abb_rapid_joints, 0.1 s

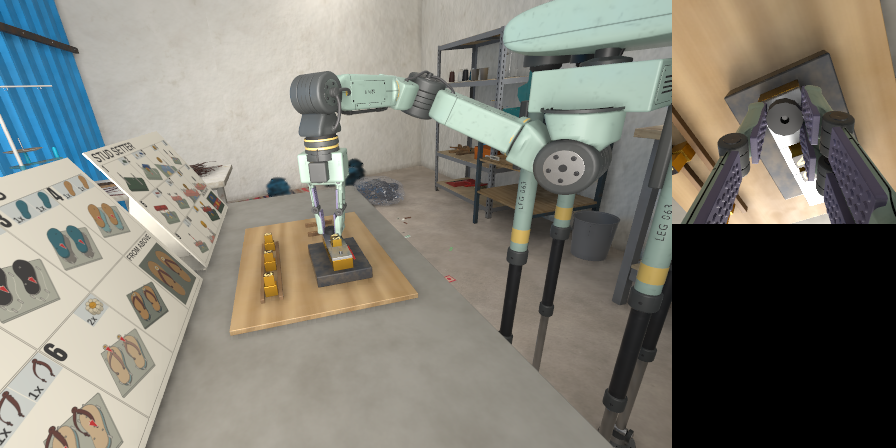R joints 82 113 -84 98 -66 93 155, 657 -242 77, 0 0 -100, -69 73 0, 25. Torso joints 581. Base. Camera 973 283 324, -49 -79 -37, -82 56 -9
MoveAbsJ [82.0,113.1,-83.8,98.3,-66.4,92.6,154.8], vmax, fine, tool0;
g_MoveTo 24.7;
Set_torso [580.9];
Set_base [0.0,0.0,0.0];

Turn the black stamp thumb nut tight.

MoveAbsJ [82.1,113.3,-83.9,98.4,-66.2,92.4,155.9], vmax, fine, tool0;
g_MoveTo 21.9;
Set_base [-0.2,0.0,0.0];
